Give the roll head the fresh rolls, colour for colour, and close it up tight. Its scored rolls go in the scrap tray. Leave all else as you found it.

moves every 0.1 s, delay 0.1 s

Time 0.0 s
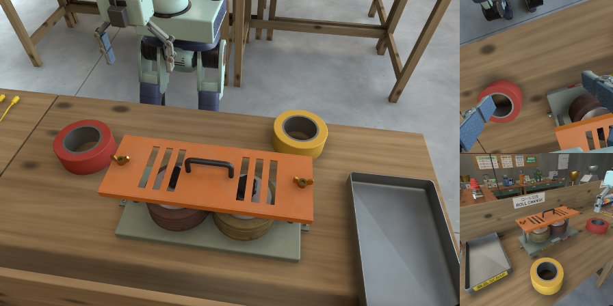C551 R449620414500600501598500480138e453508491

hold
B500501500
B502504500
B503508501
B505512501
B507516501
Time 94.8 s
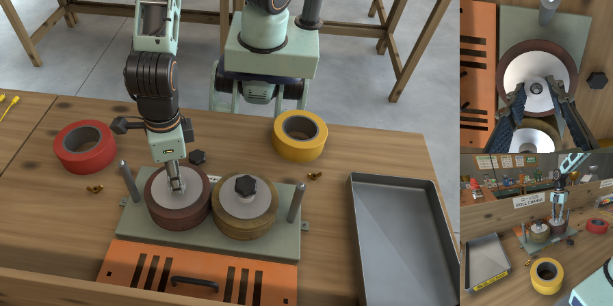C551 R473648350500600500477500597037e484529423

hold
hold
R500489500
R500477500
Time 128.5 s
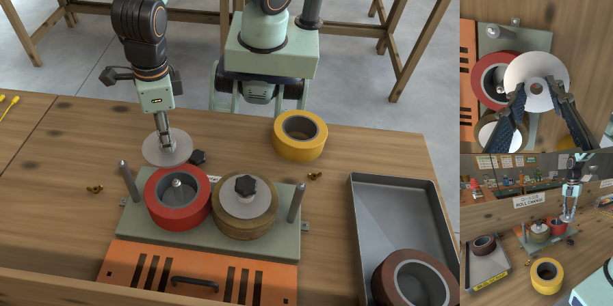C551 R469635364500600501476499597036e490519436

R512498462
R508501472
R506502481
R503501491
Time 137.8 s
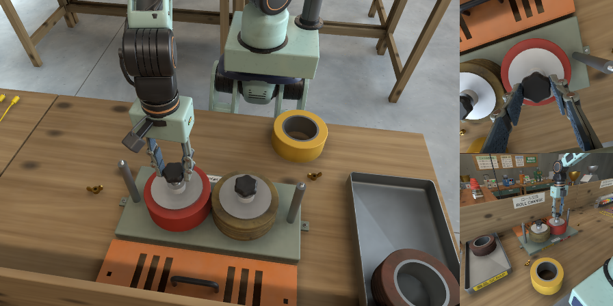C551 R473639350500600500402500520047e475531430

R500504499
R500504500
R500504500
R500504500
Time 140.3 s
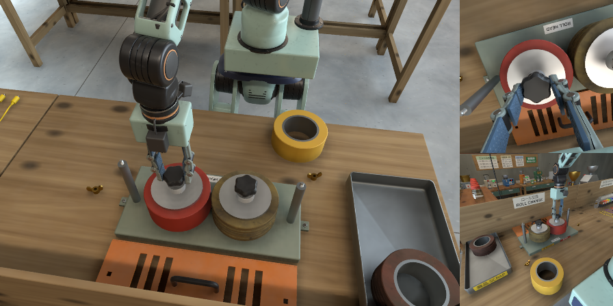C551 R473641350500600501594500466047e501524418

R500502500499560500500
R500502499499559500500
R500502500499559500500
R500502500499559500500
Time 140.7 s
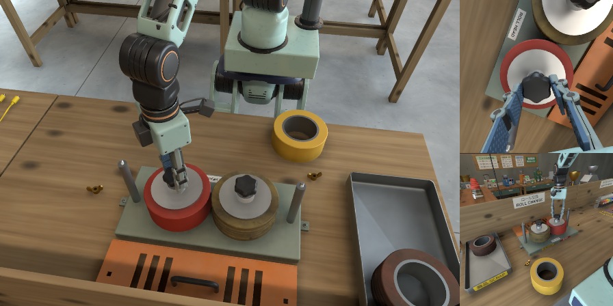C551 R473641350500600501534500406047e507524415

R500502500499559500500e511500495
R500502500499558500500
R500502500499559500500
R500502500499559500500
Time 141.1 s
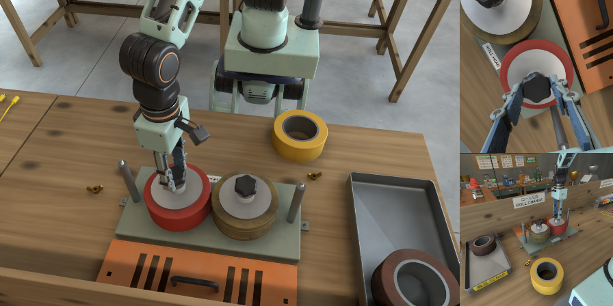C551 R473641350500600501449501414047e512524413

R500502500499558500500
R500502500499558500500
R500502500499559500500
R500502500499559500500
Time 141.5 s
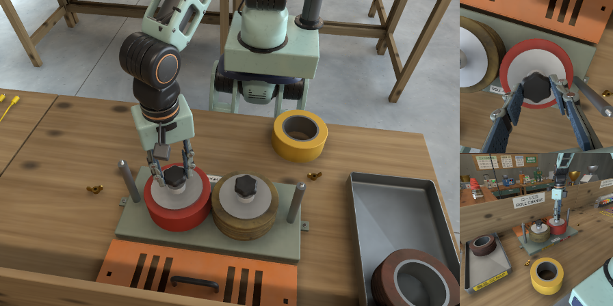C551 R473641350500600500401500484047e518525410

R500502500499556500500
R500501500499534500500
R500502500500512500515
hold
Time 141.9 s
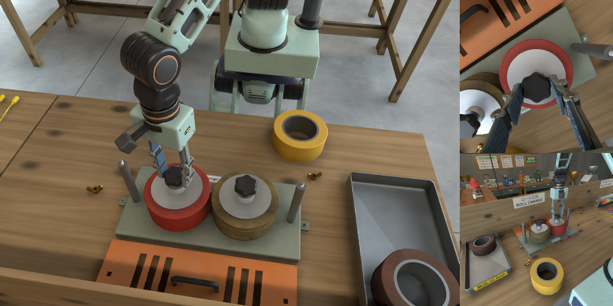C551 R473641350500600500411500545047e523527407

hold
hold
hold
hold
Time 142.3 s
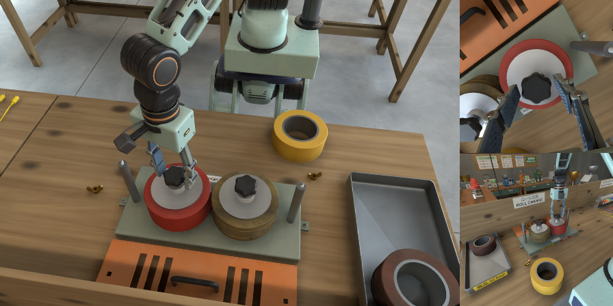C551 R473642350500600500411500546062e523527407

R500499499500475500500
R500499500500450500500
R500500500500441501500
R500501500500440501500e482495510
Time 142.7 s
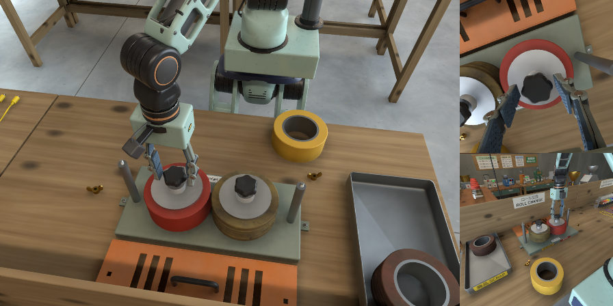C551 R473642350500600500400500500062e519525410

R500500500500440500500
R499499501500441500500
R500500500500441500500
R501500500500441500500
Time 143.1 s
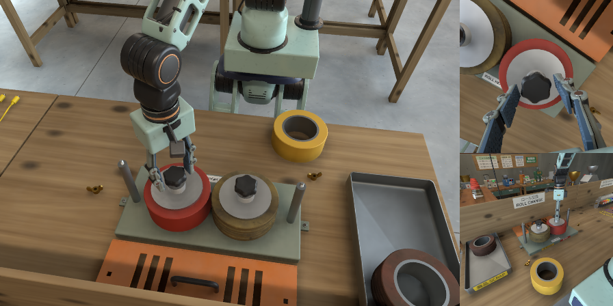C551 R473642350499600500438500422062e511524413

R500500500500440500500
R500500500501440500500
R500500500501441501500
R500500500500441500500
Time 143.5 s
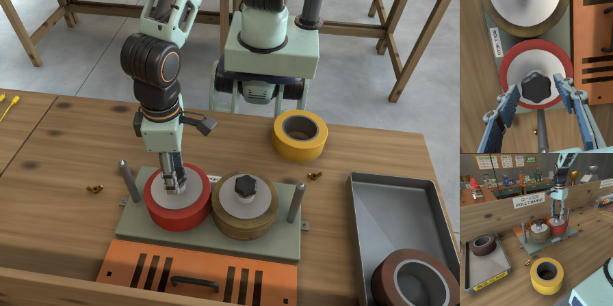C551 R473642350500600500522500402062e506523416

R500500500500440500500
R499500500500440500500
R500501500500440500500
R500500500500441500500
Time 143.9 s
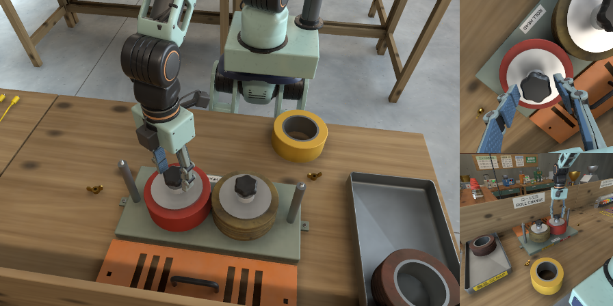C551 R473642350500600500590500457062e500524419

R500500500500441501500
R500500500500440501500
R500500500501440500500e482504507
R500500500501441500500
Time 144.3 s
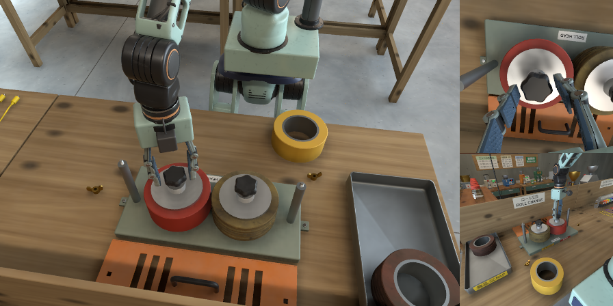C551 R473642350500600500590500544062e493525422

R500500500500442500500
R501500500500441500500
R500500500500441501500
R499501500500440501500
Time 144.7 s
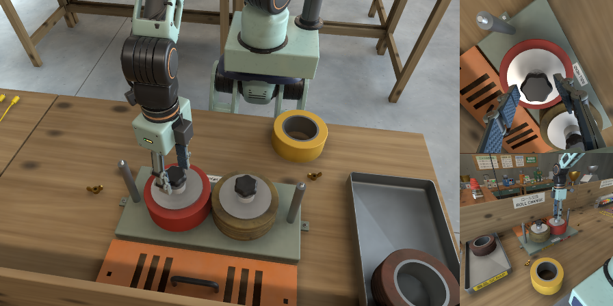C551 R473642350500600500523500597062e487527424

R500501501500440500500
R500500501500440500500
R500500500500441500500
R500500500501444500500
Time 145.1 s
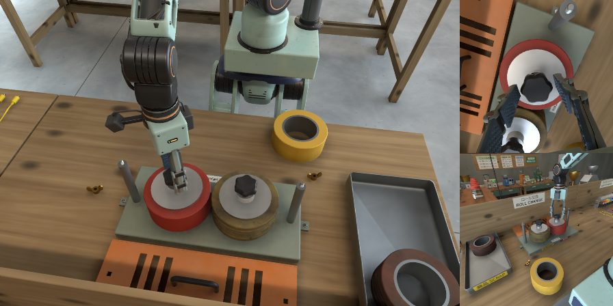C551 R473642350500600500438500578062e480530427

R500500500500465500500
R500500500500488500474
hold
hold
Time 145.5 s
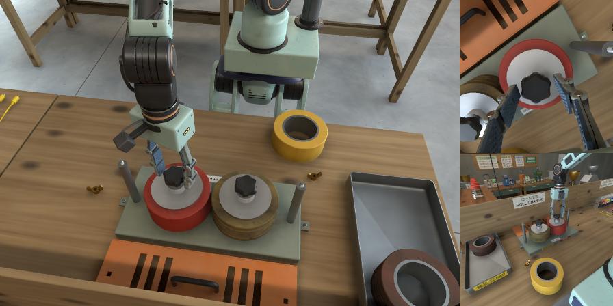C551 R473642350500600500411500546058e477531428

hold
hold
hold
hold
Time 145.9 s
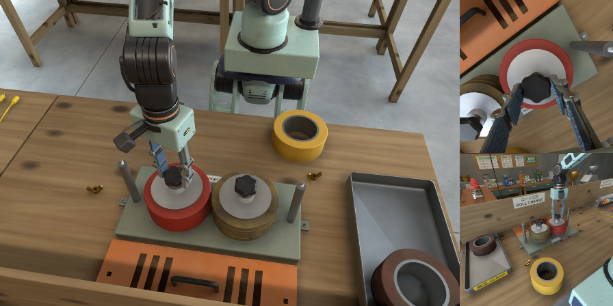C551 R473642350500600500411500546047e477531428

hold
R500500500500525500500e505497499
R500500500500550500500
R500500500500559500500
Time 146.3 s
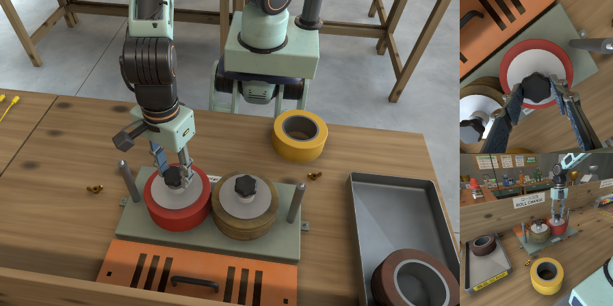C551 R473642350500600500425500566047e480530427

R500500500499560500500
R500500500499560500500
R500500500499560500500
R500500500499559500500
